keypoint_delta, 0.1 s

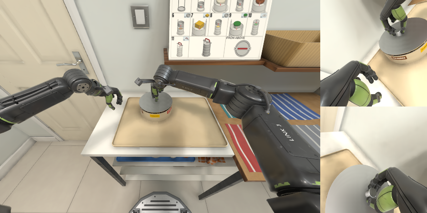R -26 396 496, 0 100 1, -25 -1 97, 17, tips 15 29 124, 24 61 126, 6 61 125, -10 43 56, -22 42 51. L -235 385 421, -1 100 -1, -34 -1 -94, 29, tips 15 -25 124, 24 -69 125, 7 -69 125, -10 -41 65, -21 -39 59. Base. Head 0 43. Camera 1283, 0 68 73, 100 0 0

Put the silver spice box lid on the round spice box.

R500503500497501515504501486t503526491i497486495m500489495r500500500l501499500 L500500500499500496502500504t500500500i500501500m500500500r500500500l500500500 B500500500
